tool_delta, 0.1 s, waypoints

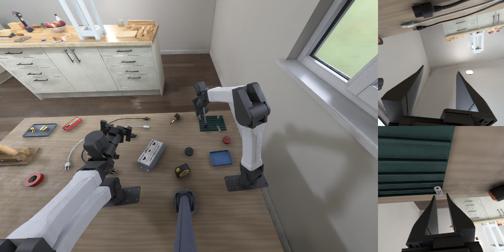R 70 615 592, -17 86 49, -95 -1 -32, 25. L -349 509 398, -4 12 99, -92 -39 1, 75. Camera 640, 0 78 63, 100 0 0

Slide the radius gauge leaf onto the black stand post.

R499501500500500500500
